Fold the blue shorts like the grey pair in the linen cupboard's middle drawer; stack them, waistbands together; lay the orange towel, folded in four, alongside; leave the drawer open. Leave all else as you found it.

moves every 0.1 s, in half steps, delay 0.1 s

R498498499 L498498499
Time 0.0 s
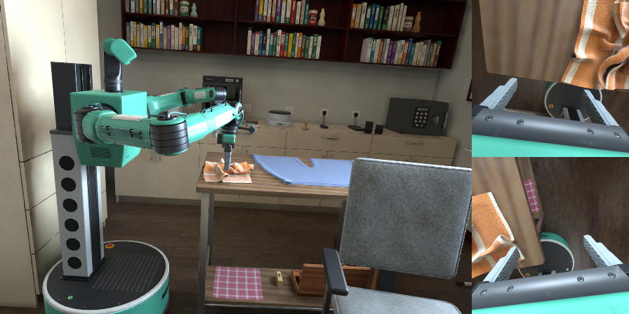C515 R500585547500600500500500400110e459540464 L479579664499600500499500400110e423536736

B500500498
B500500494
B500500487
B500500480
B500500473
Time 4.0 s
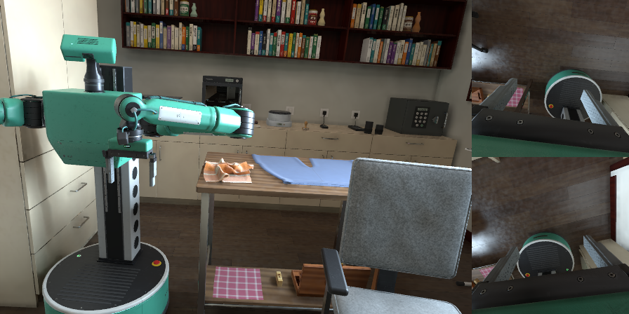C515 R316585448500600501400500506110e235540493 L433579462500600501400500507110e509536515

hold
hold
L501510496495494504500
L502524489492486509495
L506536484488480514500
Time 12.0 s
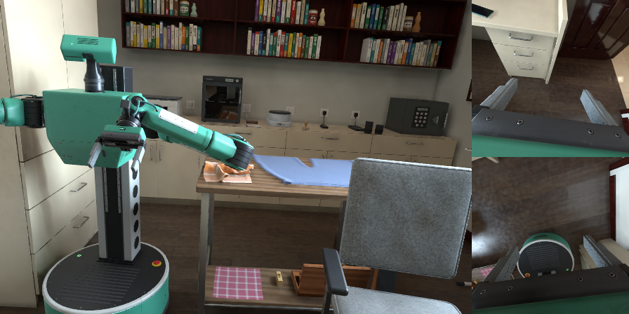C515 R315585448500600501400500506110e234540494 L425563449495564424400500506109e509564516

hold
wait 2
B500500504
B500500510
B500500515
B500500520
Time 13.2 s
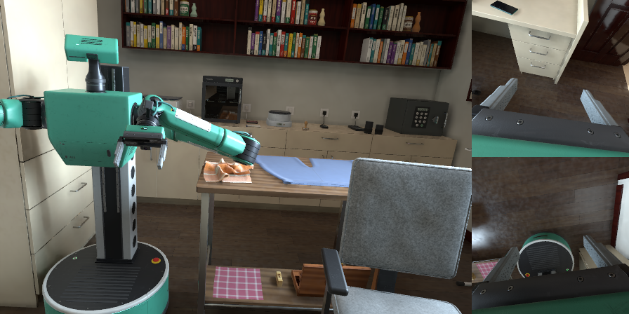C515 R333585443500600501400500493110e246540480 L442563458505564424400500493109e516564533

B500500549
B500500553
B500500557
B500500560
B500500564
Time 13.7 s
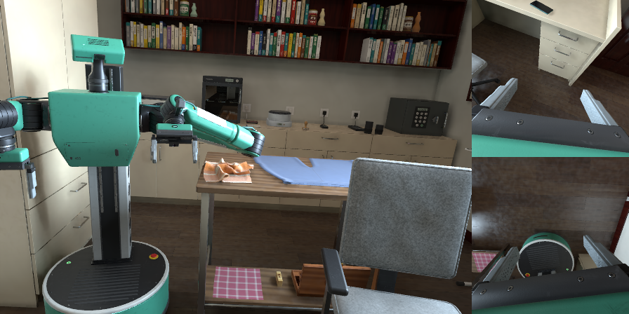C515 R362585440500600501404500474110e267540460 L465563477520564426403500474109e523564563

B500500567
B500500571
B500500573
B500500577
B500500579
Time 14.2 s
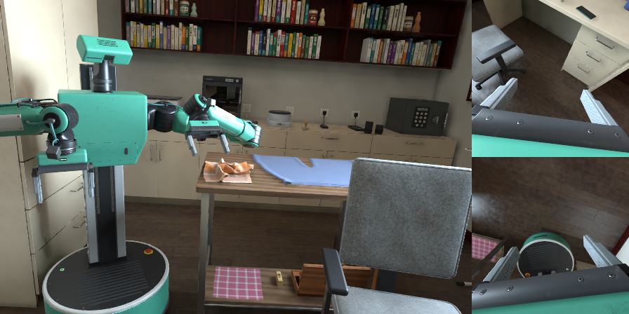C515 R399585446500600501414500449110e303540440 L490563508539564434414500450109e523564605

B500500581
B500500581
B500500583
B500500586
B500500585
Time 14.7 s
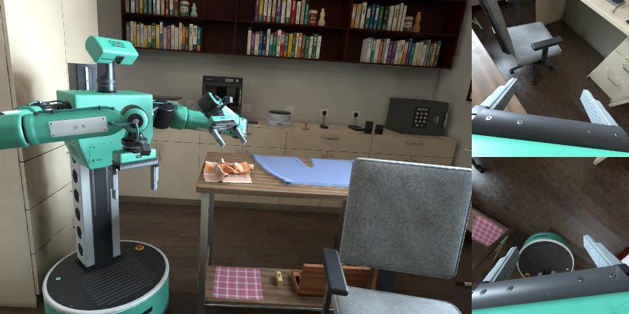C515 R440585464500600501434500425110e349540429 L507563551557564449433500425109e509564654

B500500586
B500500586
B500500586
B500500587
B500500586
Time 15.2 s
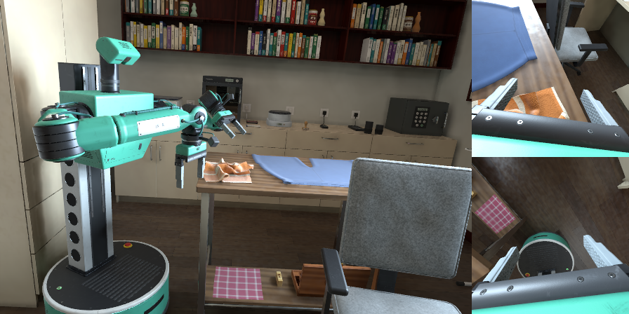C515 R475585496500600501461500408110e400540434 L510563600570564470461500408109e479564697

B500500584
B500500584
B500500581
B500500580
B500500578
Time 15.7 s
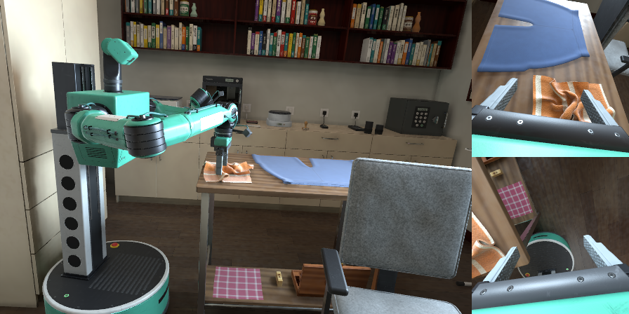C515 R497585536499600500492500400110e445540454 L498563646576564493492500400109e437564729

B500500575
B500500572
B500500569
B500500565
B500500562
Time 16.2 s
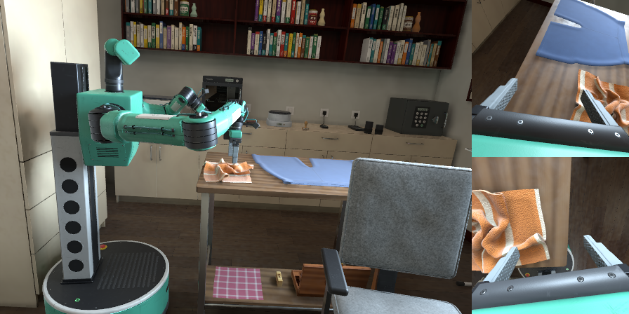C515 R505585575499600500519500402110e478540482 L476563681575564514519500402109e394564744

L498498499 B500500559
B500500555
B500500550
B500500546
B500500542
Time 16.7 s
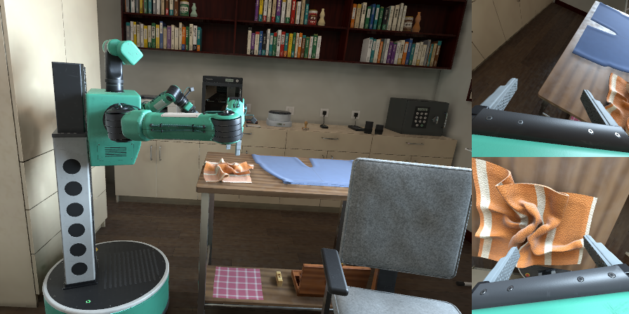C515 R503585605499600500539500408110e498540510 L453563703570564530539500408109e358564748

B500500538
B500500533
B500500527
B500500523
B500500518
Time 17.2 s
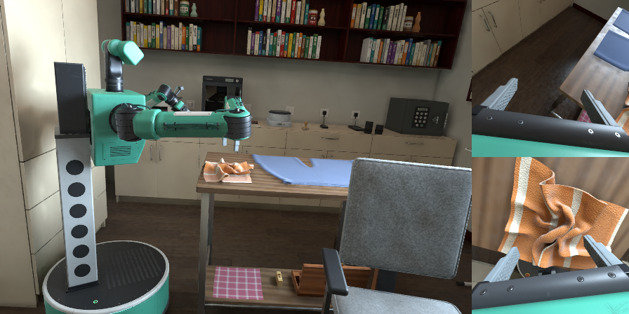C515 R500585623499600500551500414110e507540529 L438563714566564539550500414109e336564746

B500500513
B500500507
hold
B500500501
B500500502
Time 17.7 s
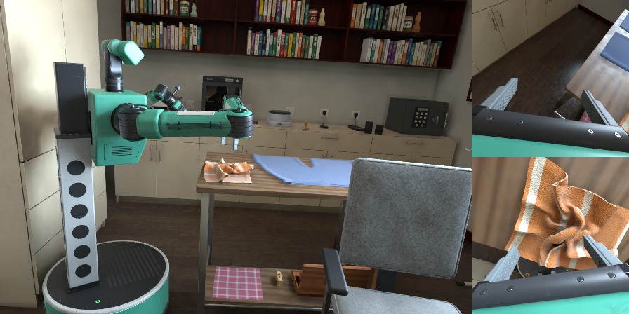C515 R498585628499600500554500416110e509540536 L433563716565564541553500415109e330564745

B500500504
B500500505
B500500507
B500500508
B500500510
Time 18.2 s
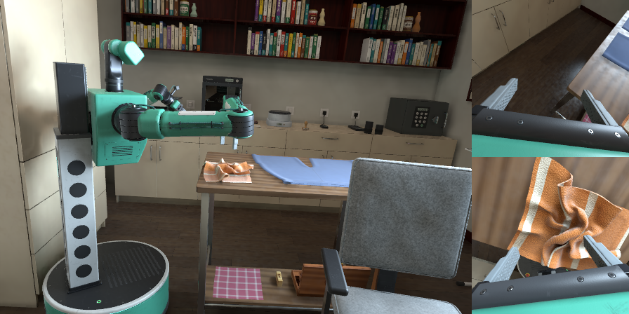C515 R497585631499600500555500417110e509540538 L431563717564564542555500417109e327564744

B500500511
B500500512
B500500513
B500500515
B500500515
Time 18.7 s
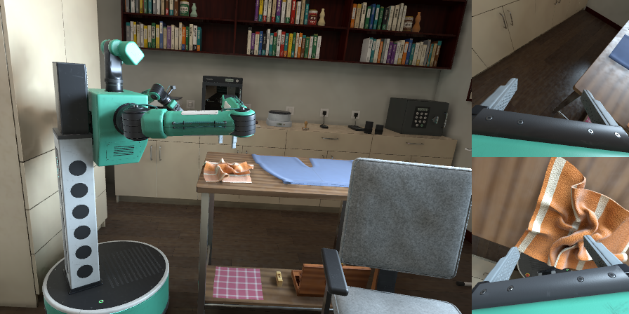C515 R495585637499600500559500419110e511540544 L425563720562564545559500419109e320564743

B500500516
B500500516
B500500517
B500500517
B500500518
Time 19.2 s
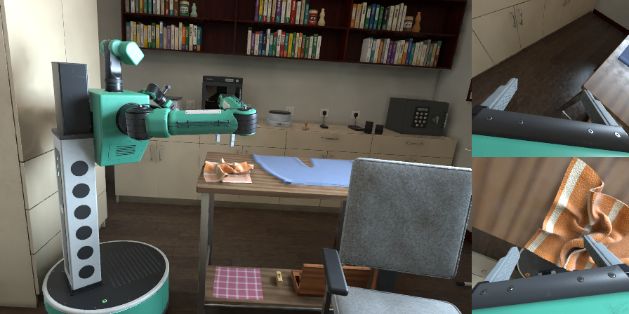C515 R492585645499600500564500423110e513540554 L416563724559564549564500423109e311564740

B500500518
B500500518
B500500517
B500500517
B500500517
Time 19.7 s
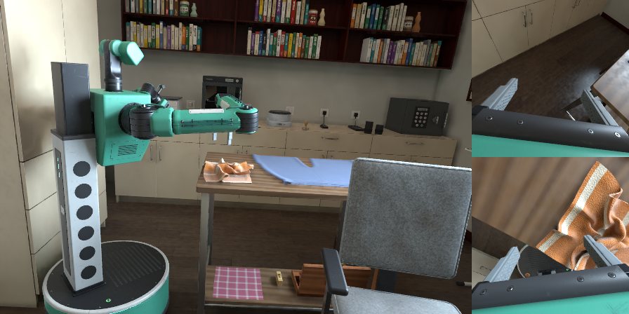C515 R487585654499600500569500427110e515540564 L407563728556564552569500427109e300564736

B500500516
B500500515
B500500515
B500500514
B500500513
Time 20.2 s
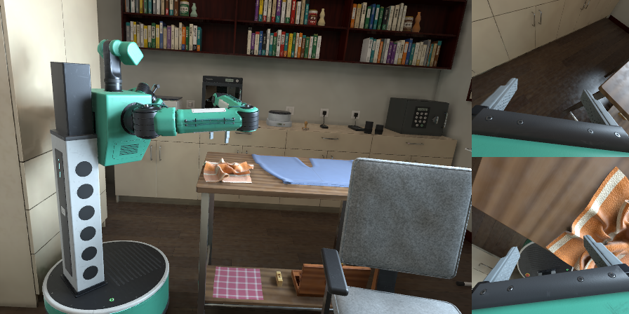C515 R483585661499600500573500432110e516540573 L398563730552564556573500431109e291564732

B500500511
B500500510
B500500509
B500500508
B500500506
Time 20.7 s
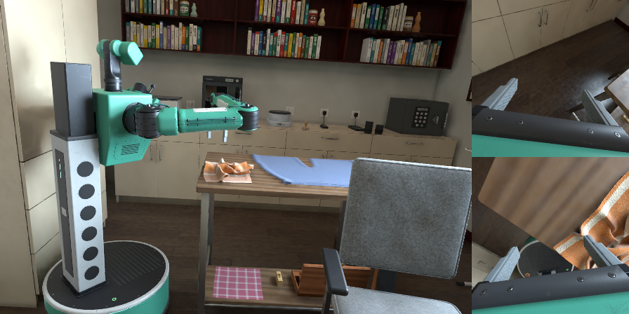C515 R480585666499600500576500435110e517540580 L392563731550564558575500434109e285564729

B500500505
hold
B500500501
hold
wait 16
R496496499504492501500
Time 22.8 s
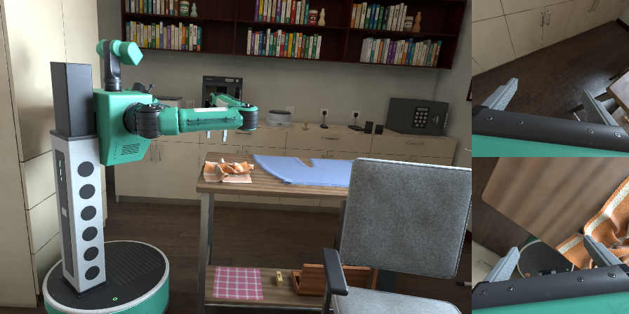C515 R479585667499600500576500436110e517540582 L391563732550564558576500435109e283564728

R490494501508484503500
R486492500511476505500
R481490499514470505500
R481488499514468505500
R480488501516468506500
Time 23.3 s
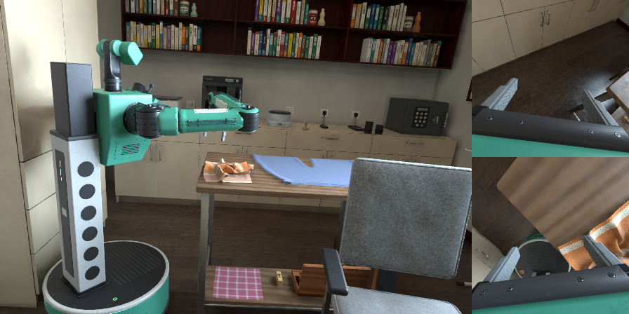C515 R476584668496600509588508452110e517541580 L391563732550564558576500435109e283564728

R480488501516468506500
R480488501514468505500
R478488500514468505500
R478490500516468506500
R478488500516468506500
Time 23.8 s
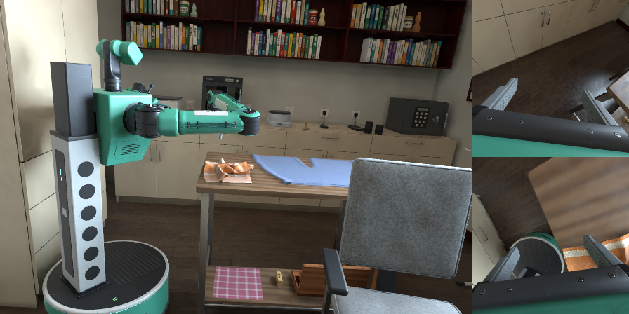C515 R470581668487597519597517483110e518544576 L391563732550564558576500435109e283564728

R478488500516468506500e501508491
R478488500516468506500e501508491
R478488500516468506500e503510492
R478488500514468505500
R479488498514468505500
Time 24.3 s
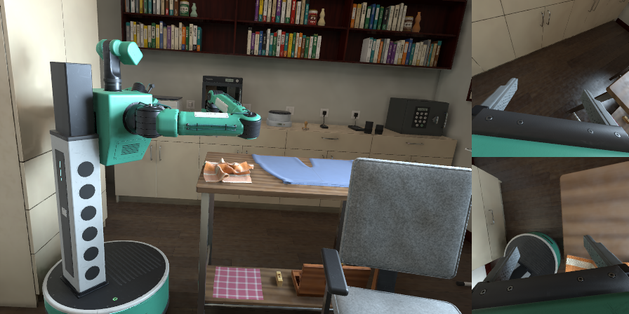C515 R464578669475593527596522515110e519547573 L391564732550564558576500435109e283564728

R479486498516468506500
R478488497516468506500
R478488497516468506500
R477488499516468506500
R478486500516466506500
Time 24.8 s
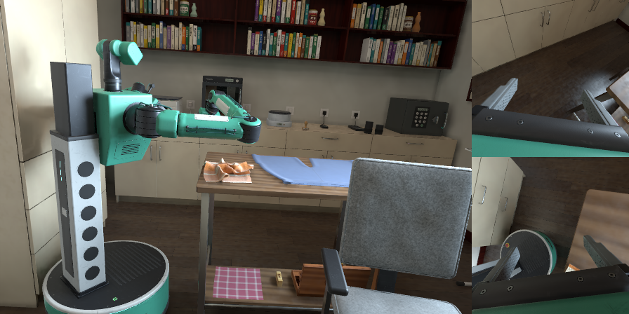C515 R459575669461587530586522546110e519551571 L391563732550564558576500435109e283564728

R478488497514466505500
R478488497514468505500
R478488497514468505500
R479488495516468506500
R479488495516468506500e498512506
